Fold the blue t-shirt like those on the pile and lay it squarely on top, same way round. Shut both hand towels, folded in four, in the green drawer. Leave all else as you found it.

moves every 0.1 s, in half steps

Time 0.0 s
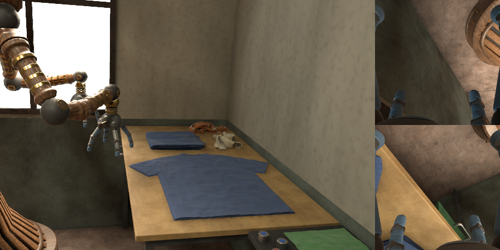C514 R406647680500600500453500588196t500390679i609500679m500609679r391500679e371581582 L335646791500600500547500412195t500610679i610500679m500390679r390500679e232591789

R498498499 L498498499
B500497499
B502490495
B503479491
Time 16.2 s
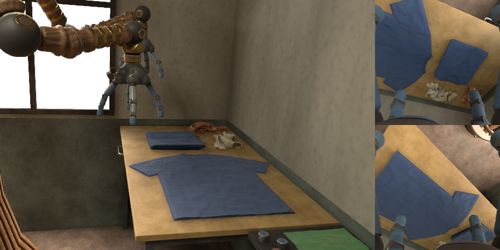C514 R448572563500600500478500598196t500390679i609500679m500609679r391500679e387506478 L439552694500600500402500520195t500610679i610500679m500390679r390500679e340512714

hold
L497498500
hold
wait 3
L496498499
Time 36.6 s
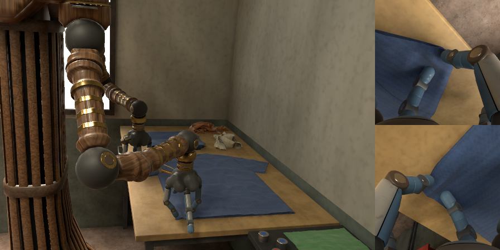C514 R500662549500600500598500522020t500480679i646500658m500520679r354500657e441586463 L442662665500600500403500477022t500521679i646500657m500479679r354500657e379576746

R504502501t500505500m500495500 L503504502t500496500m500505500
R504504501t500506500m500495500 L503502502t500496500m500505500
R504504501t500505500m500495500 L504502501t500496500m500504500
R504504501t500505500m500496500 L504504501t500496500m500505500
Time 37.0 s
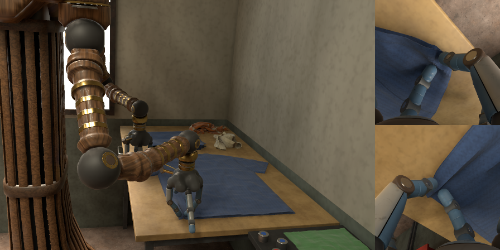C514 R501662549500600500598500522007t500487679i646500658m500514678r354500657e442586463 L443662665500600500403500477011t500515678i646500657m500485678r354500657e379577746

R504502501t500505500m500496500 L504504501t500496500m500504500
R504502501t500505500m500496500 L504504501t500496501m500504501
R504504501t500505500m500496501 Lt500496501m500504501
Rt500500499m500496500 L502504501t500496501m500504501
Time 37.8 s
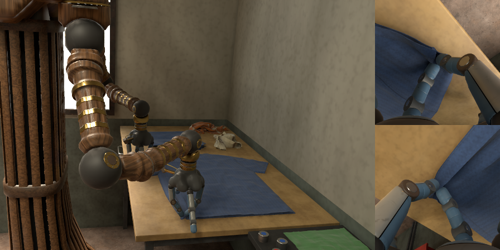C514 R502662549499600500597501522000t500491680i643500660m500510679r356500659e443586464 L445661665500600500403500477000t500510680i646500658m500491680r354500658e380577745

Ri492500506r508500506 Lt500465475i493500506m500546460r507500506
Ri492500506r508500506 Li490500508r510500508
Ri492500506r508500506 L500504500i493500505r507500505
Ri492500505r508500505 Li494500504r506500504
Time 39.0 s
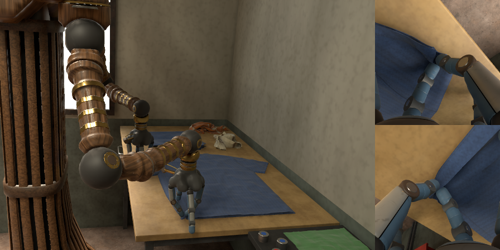C514 R503662549499600500597501522000t500491680i618500676m500510679r380500676e443586464 L445661665500600500403500477000t500509680i624500674m500491680r376500674e380577746

R502492501499500502500 L500468500498500503500i497500501r503500501
R500488503498500503500 L502464501499500504500
R500486503499500504500r501500500 L504466501i496500502r504500502
R502486501499500504500 L507466500500500503500i495500502r505500502
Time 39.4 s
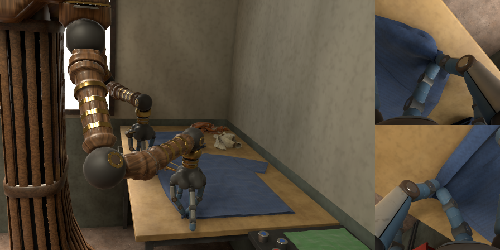C514 R503659550497600499597503522000t500491680i616500677m500510679r382500676e446586465 L446653666497600499403497477000t500509680i620500675m500491680r380500675e382576747

R503486500499500504500r502500500 L508466503499500504500
R503486500r503500501 L510466502i497500501r503500501
R504488501498500503500 L512468504498500503500
R506488502499500504500 L515468503499500504500
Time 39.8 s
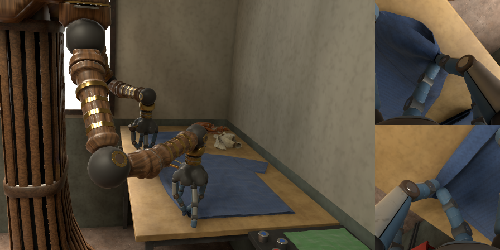C514 R504656550494600498597506522000t500491680i616500677m500510679r384500677e448586466 L448646666494600498403494477000t500509680i616500677m500491680r384500677e385575747

R506488502499500504500 L517468504
R504488501498500503500 L518470503500500503500
R506486502499500504500 L519470504499500504500
R506488502499500504500 L521472505e533490506
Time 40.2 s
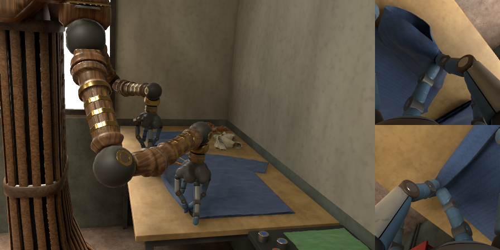C514 R506654550490600498597510522000t500491680i616500677m500510679r385500677e451585467 L453639667491600498403491477000t500509680i616500677m500491680r384500677e390575747

R508488503 L523472506499500502500e543470518
R508488503499500504500 L525472506499500502500e548466519
R509490501 L525472506498500503500e539478508
R509490501498500503500e529484501 L527474507499500504500e539480508
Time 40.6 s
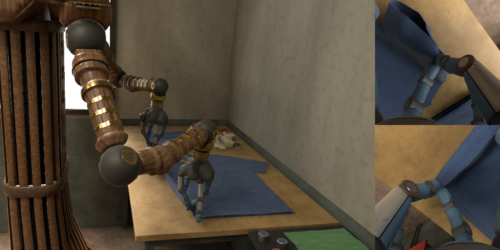C514 R508652551487599497597513522000t500491680i616500677m500510679r385500677e455585469 L459633669489599497403489478000t500509680i616500677m500491680r384500677e399569750

R509490501498500503500e537476496 L527476507e549462514
R512490501499500504500e537474496 L530478506499500502500e549458514
R512490504e530480502 L531478507498500503500e539474508
R510490502499500504500 L531478507499500504500
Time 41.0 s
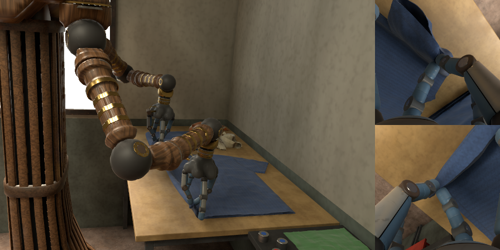C514 R511649552485599496596516522000t500491680i616500677m500510679r385500677e462580468 L466628670486599497404486478000t500509680i616500677m500491680r384500677e408562753

R507492500 L524484504
hold
L500498500
hold
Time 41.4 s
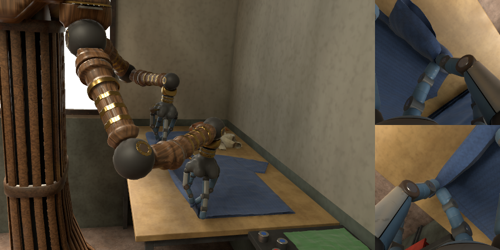C514 R511649552483599496596517522000t500491680i616500677m500510679r385500677e463580469 L468627671486599497404485478000t500509680i616500677m500491680r384500677e411561753

hold
hold
R500500500
hold
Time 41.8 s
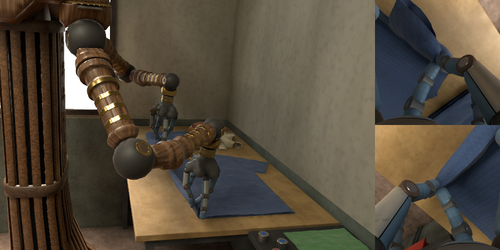C514 R511649552483599496596517522000t500491680i616500677m500510679r385500677e463580469 L468627671486599497404485478000t500509680i616500677m500491680r384500677e411561753

hold
hold
R503494502500498503500e518488503 L512490504499500502500
R509488501499498504500e532476503 L528480509
R513488502499500504500e536474501 L535480510499500502500e537466506
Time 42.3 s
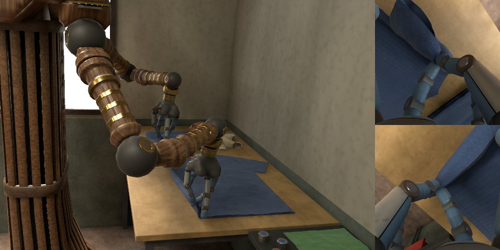C514 R512648552482598496596519523000t500491680i616500677m500510679r385500677e467577469 L471624672485599496404484478000t500509680i616500677m500491680r384500677e413560753

R515492503499500504500e535476502 L536484508498500503500e548450512
R513494502499500504500e529484508 L538486509e544460504
R513492502 L539488508499500502500
R512494504500500503500 L536490508500500503500
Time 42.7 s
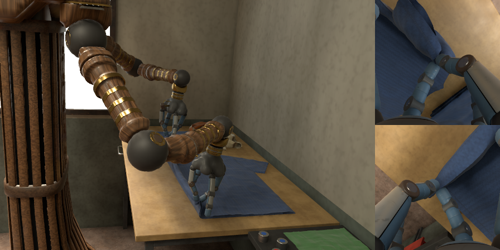C514 R516647553479598495595522522000t500491680i616500677m500510679r385500677e472574469 L479622673483598496404482478000t500509680i616500677m500491680r384500677e422552754

R512496504499500504500 L536490508500500503500
R512496504499500504500e526486511 L538492509499500502500
R513496502498500503500e531476507 L539494510499500502500
R513498502498500503500e533474509 L539496510500500503500
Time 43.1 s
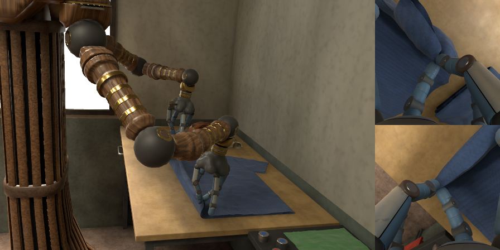C514 R519646553476597494594525522000t500491680i616500677m500510679r385500677e477571471 L488620676480598495405479478000t500509680i616500677m500491680r384500677e428550752

R515498503500500503500e530476509 L539498508500500503500
R514498505500500503500 L539498508499500502500
R513498502499500504500 L538500509499500502500
R512500504499500504500 L538502509499500502500
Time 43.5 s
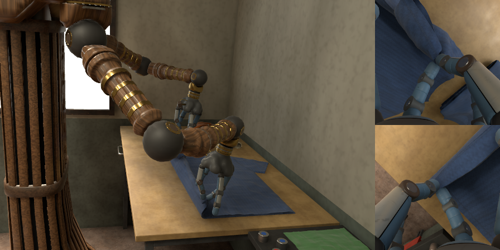C514 R522646554472596494593528522000t500491680i616500677m500510679r385500677e482567473 L497620678477597494405477478000t500509680i616500677m500491680r384500677e434549750

R512500504 L539504510499500502500
R512500504499500502500 L538506509500500503500
R513500502499500504500 L536508508500500503500e533492484
R513502502499500504500 L536508508e533492484
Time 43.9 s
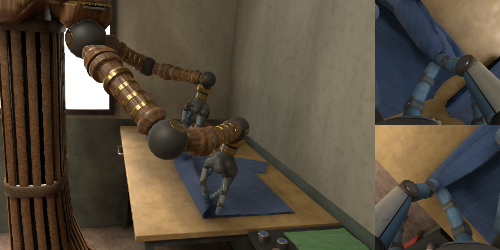C514 R526646555470595493593531522000t500491680i616500677m500510679r385500677e485567476 L506622680475597494406474478000t500509680i616500677m500491680r384500677e440548746

R512504504498500503500 L535510510499500502500e530498482
R512504504498500503500 L536512508499500502500e531500480
R512502504499500504500 L535512510499500502500
R512504504 L533514509500500503500
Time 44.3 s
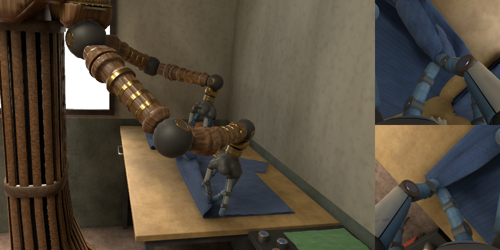C514 R529647556467594492591534522000t500491680i616500677m500510679r385500677e488567479 L514624682472596493406472479000t500510680i616500677m500491680r384500677e446548743

R510504502499500502500 L531516507500500503500
R510506502498500503500 L530518506499500502500
R510506502499500504500 L530518506499498502500
R510506502499500504500 L530520506
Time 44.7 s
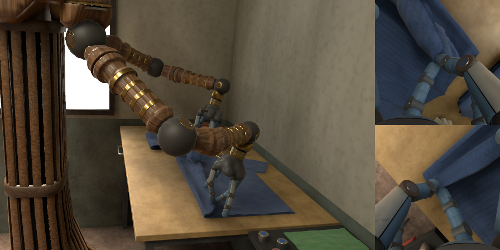C514 R531648556464593492590537521000t500491680i616500677m500510679r385500677e491567483 L522629683470595492407469479000t500510680i616500677m500491680r384500677e451549738

R509506501 L527520507500500503500
R508506503499500502500 L525522506
R508508503499500504500 L525522506499500502500e528500473
R509508501499500504500 L523524506499500502500
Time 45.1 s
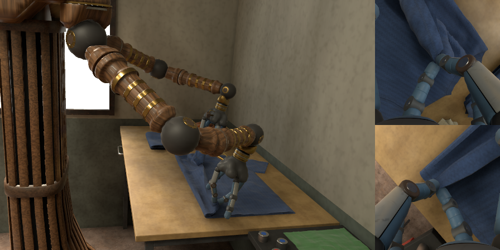C514 R534650557461592491589540521000t500491680i616500677m500510679r385500677e493567486 L528634685467594492408466479000t500510680i616500677m500491680r384500677e457550733

R508508503498500503500 L521526508
R506508502498500503500 L519528504502500501500
R504510501500500503500 L519526504500500503500
R504510501500500503500 L517528504
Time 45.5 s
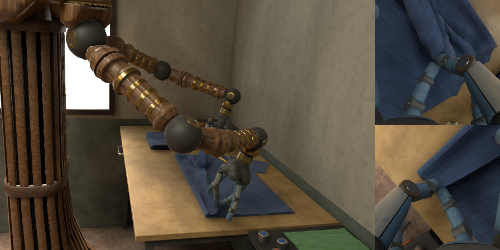C514 R536653557458590490588543521000t500491680i616500677m500510679r385500677e494567489 L533640686465593491409464479000t500510680i616500677m500491680r384500677e462551728

R504510501499500504500 L515528503499500502500
R503510502 L512528504500500503500
R503510502499500502500 L512530504500500503500
R503510502498500503500 L509532504
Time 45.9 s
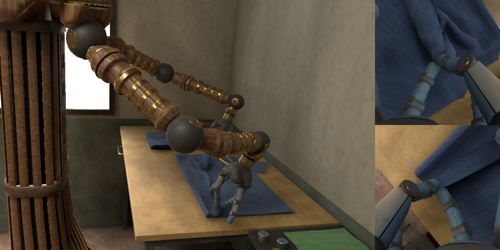C514 R537655558456589490587545521000t500491680i616500677m500510679r385500677e496568492 L536646687463592491410462479000t500510680i616500677m500491680r384500677e466554722

R503510502499500504500 L506532502499500502500
R503510500499500504500 L506532502500500503500e525506461
R500510500 L504532501500500503500e528504461
R500512500499500502500 L502530501
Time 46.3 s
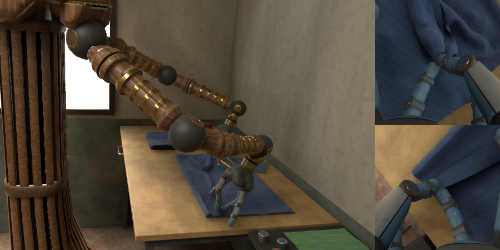C514 R538658558453588489585548520000t500491680i616500677m500510679r385500677e497568496 L538654687460591490411459479000t500510680i616500677m500491680r384500677e469555715

R500510500498500503500e514496522 L500528500499500502500
R497504500 L497518500
R497500500 L497506500
hold
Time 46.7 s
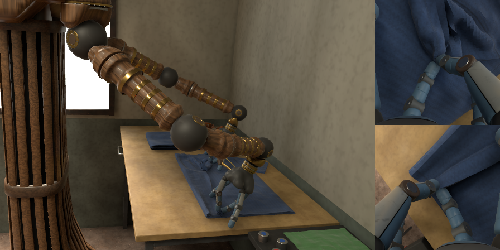C514 R538659558451587488584550520000t500491680i616500677m500510679r385500677e498568497 L539659687459591490412458480000t500510680i616500677m500491680r384500677e471557712

hold
hold
hold
R502498501t500533475 L500498500m500545461
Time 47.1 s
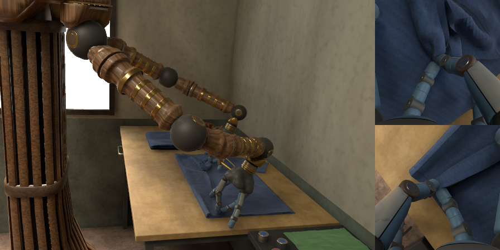C514 R538659558451587488584550520000t500491680i616500677m500510679r385500677e498568497 L539659687459591490412458480000t500510680i616500677m500491680r384500677e470557712

R503498502t500524482i507500497m500468473r493500497 L502498501t500476482i506500497m500534472r494500497
R503498502t500501493i517500491m500493490r483500491 L504496501t500498493i517500491m500508490r483500491
R504496501t500481501i523500486m500514499r473500483 L504496501t500518501i523500487m500485499r477500487
R504496501t500481500i519500487m500518501r477500485 L504496501t500518500i521500487m500480500r479500487
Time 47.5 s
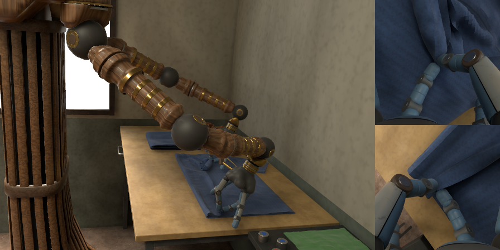C514 R539659558451587488584550520011t500482678i633500668m500513675r365500666e499568498 L540658688459591490412458480009t500517678i635500667m500488676r365500667e472557711

R504496501t500481502i514500490m500522504r485500488 L503498502t500518502i514500489m500477503r486500489
R505498503t500494500i510500492m500511503r493500494 L503498502t500506499m500488502
R506498502t500499500m500503501 L503496502t500501500i505500495m500497501r495500495
R508496503t500502500r495500496 L506494502t500498500
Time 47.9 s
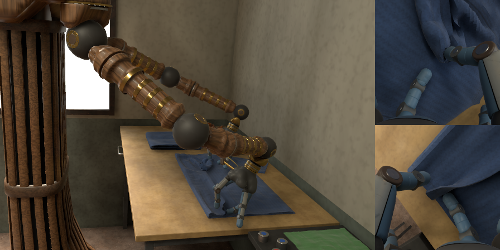C514 R541659558451587488584550520036t500471679i646500658m500526678r356500660e500567499 L542658688459591490412458480037t500528679i644500659m500472679r356500659e473556709

R509492504 L509492501
R512488504m499502501r498500498 L510488502
R515486503m499501500 L514484505
R517482504 L517480504
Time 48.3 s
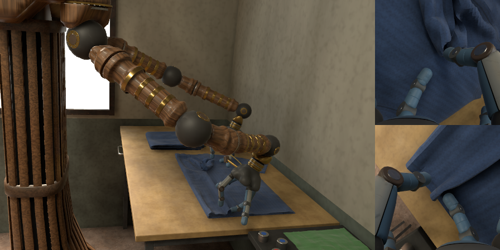C514 R544657559451587488584550520036t500472679i646500657m500528679r354500657e502566501 L545656689459591490412458480035t500527679i646500657m500473679r354500657e475555706

R517476504 L517476504
R515470503 L514470505
R512464504 L510464502
R505458511503494500500e516478509 L503460495501502498500
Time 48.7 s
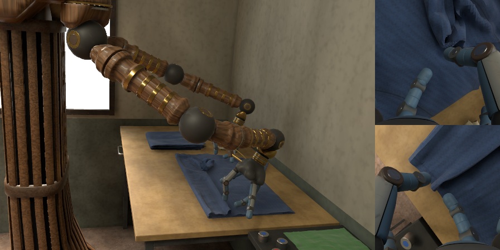C514 R548650560452587488584550520036t500472679i646500657m500528679r354500657e504563502 L549649689459591490412458480035t500527679i646500657m500473679r354500657e478552705

R499454516507490500500e517474504 L495454487
R497448518508488499500m500499500e523460499 L493448483500502497500
R498444520508486499500e524454500 L492444480500502497500
R497438522508486499500e525454503 L490440479500504497500
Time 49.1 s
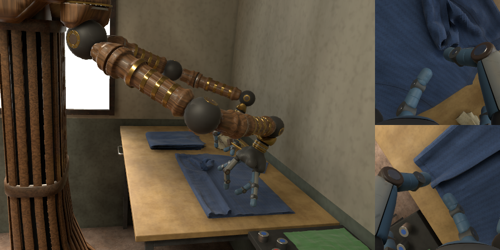C514 R548639565454588489582547532035t500472679i646500657m500527679r354500657e507555500 L548638685461592491410460481035t500527679i646500657m500473679r354500657e476548712

R497436525508484499500e527446504 L492436477498504496500e501472520
R498434523510484500500e524448504 L493436475498502496500
R497432525510484500500 L493434475500502497500
R496432524510484500500e517462507 L492434477498504499500
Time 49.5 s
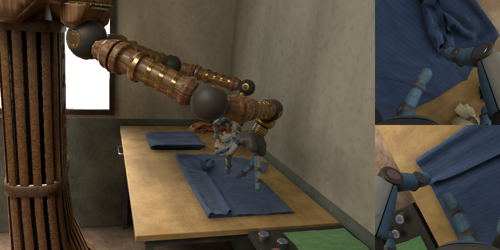C514 R548624570456589489578544545035t500472679i646500657m500527679r354500657e511544499 L547624680464593492408463484035t500527679i646500657m500473679r354500657e474542718

R497436522510484500500e524446512 L493436475498504499500
R497438522507486500500e519448511 L493440478500504497500
R497442522507486500500e514466512 L492444480
R498446520507488500500e509478511 L493448483498502499500
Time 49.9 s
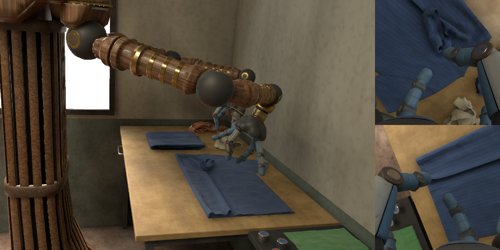C514 R548612575458590490572540556035t500472679i646500657m500527679r354500657e514534499 L546611675466594493407465486035t500527679i646500657m500473679r354500657e474536721

R497454518507490500500e508484510 L494454484498502499500
R496472509504494501500 L495474489498502499500
hold
R498500499500500500500 L498498499
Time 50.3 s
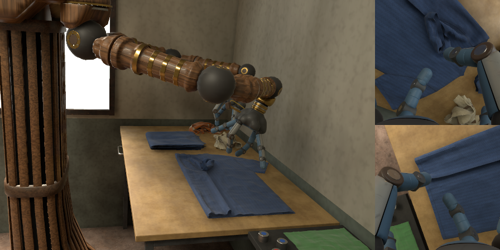C514 R548607577458590491570539560035t500472679i646500657m500527679r354500657e515531499 L546607674467594493407466487035t500527679i646500657m500473679r354500657e473534722

hold
L494498501501498498500t500503500m500497500
R504502498500502497500 L479502502502492497500t500509500m500492500
R511506495500506493500 L462506505503484495500t500512500m500488500
